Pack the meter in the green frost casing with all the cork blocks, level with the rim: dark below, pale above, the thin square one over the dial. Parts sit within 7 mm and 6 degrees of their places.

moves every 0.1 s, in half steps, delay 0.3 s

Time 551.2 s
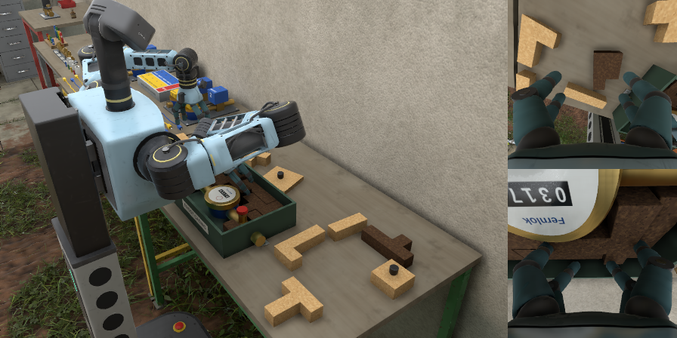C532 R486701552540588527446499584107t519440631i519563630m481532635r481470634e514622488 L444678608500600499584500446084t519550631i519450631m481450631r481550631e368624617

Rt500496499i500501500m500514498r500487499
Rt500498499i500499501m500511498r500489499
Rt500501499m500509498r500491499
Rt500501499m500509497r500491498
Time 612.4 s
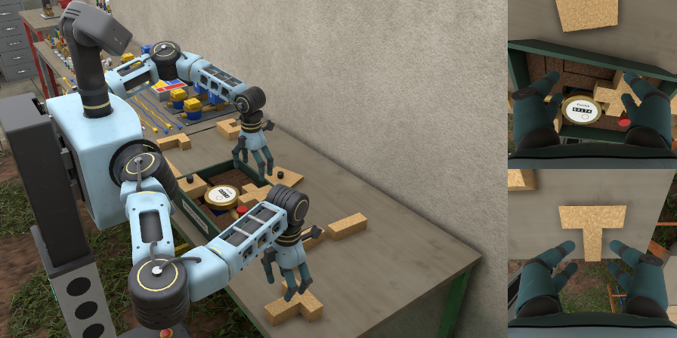C532 R513696433499600500554500416046t519469631i519531631m481531631r481469631e458641380 L493687552501600500575500434080t519547631i519451631m481450631r481551631e427614593

R497498500 L437488648502448501500t500495500i500510500m500511500r500489500
L437486648502450501500t500496500i500505500m500504500r500495500
L437486648502450501500i500504500m500505500r500495500
L438486649502448501500t500496499i500504499m500504499r500496499
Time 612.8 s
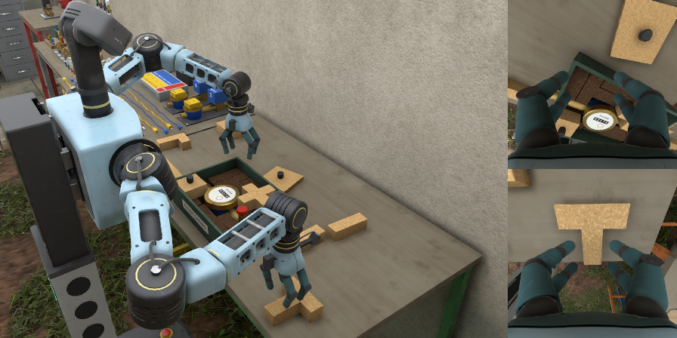C532 R513698433500600500554500416046t519469631i519531631m481531631r481469631e457641380 L484685573500600500589499455058t519536631i519461631m481460632r481540631e415613602

L438486649502448501500t500491498i500512498m500513498r500488498e429506524
L438488649502448501500t500500499i500501500m500502500r500498500e434504517
L438486649502448501500t500502500
L438486649502448501500
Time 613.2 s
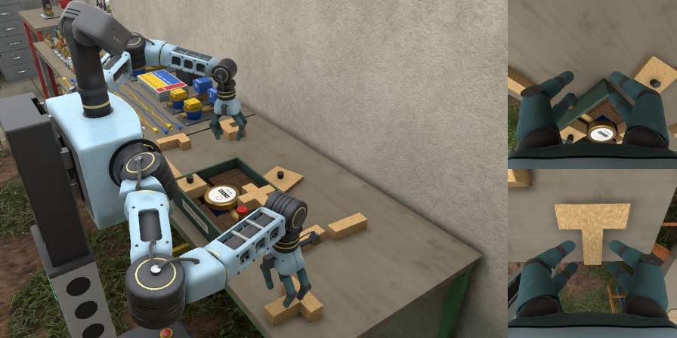C532 R513698433500600500554500416046t519469631i519531631m481531631r481469631e457641380 L474683597500600500599500483048t519532631i519467631m481467631r481533631e400614609

L438486649502448501500t500502501
L437486648502448501500
L438488647502450501500
L444488629502456501500
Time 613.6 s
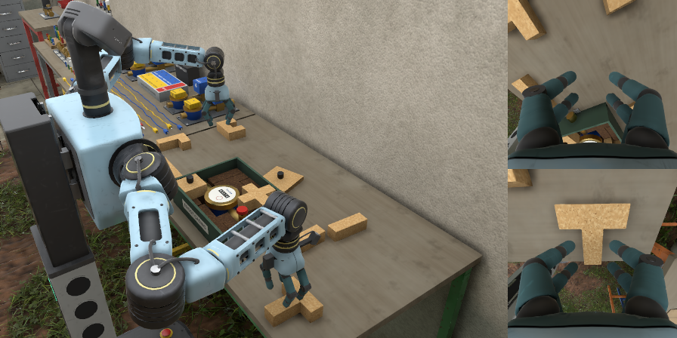C532 R513698433500600500554500416046t519469631i519531631m481531631r481469631e457641380 L465681622500600499599500513045t519531630i519470631m481470631r481530631e389615612

L455490604502464501500
L472492566503476500500
hold
hold
